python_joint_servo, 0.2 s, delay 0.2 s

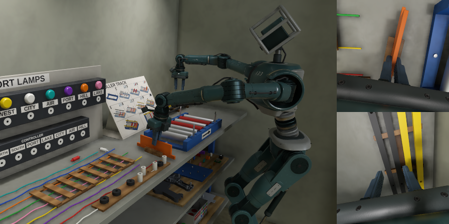R joints 107 54 -116 45 -75 89 -76, 528 -550 971, 0 0 -100, 90 -43 0, 44. L joints 97 42 -113 73 -77 63 -8, 592 276 875, 16 -12 -98, -58 -82 0, 7. Torso joints 356. Base. Camera 449 1520 1365, 7 -96 -27, -100 -8 4
right.servo_j([1.869, 0.950, -2.022, 0.789, -1.305, 1.551, -1.329])
right.gripper.move(0.044)
left.servo_j([1.697, 0.726, -1.968, 1.266, -1.352, 1.104, -0.131])
left.gripper.move(0.007)
torso.move(0.356)
base.move(0.000, 0.000, 0.000)

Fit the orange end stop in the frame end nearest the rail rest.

left.servo_j([1.829, 0.739, -1.917, 1.298, -1.317, 1.262, -0.108])
left.gripper.move(0.000)
